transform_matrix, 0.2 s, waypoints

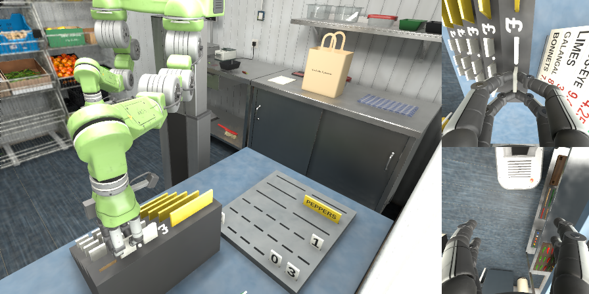R 314 -48 162, 0 0 -100, 0 100 0, 126, tips 18 -74 147, 18 74 147, -18 74 147, -18 -74 147. L 626 490 228, 2 -2 -100, 23 97 -1, 0, tips 19 7 146, 18 -9 147, -18 -5 146, -18 5 145. Base. Camera 814 840 678, -72 -46 -52, -56 83 4
right matrix: -1.000 0.000 0.002 0.314 0.000 1.000 0.001 -0.048 -0.002 0.001 -1.000 0.162; gripper: 0.126; thumb: 0.018 -0.074 0.147; index: 0.018 0.074 0.147; middle: -0.018 0.074 0.147; ring: -0.018 -0.074 0.147
left matrix: -0.973 0.230 0.024 0.626 0.230 0.973 -0.018 0.490 -0.027 -0.012 -1.000 0.228; gripper: 0.000; thumb: 0.019 0.007 0.146; index: 0.018 -0.009 0.147; middle: -0.018 -0.005 0.146; ring: -0.018 0.005 0.145
base: 0.000 0.000 0.000

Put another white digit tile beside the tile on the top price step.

left matrix: -0.973 0.230 0.023 0.627 0.230 0.973 -0.017 0.490 -0.027 -0.011 -1.000 0.228; thumb: 0.019 0.008 0.146; ring: -0.018 0.006 0.145
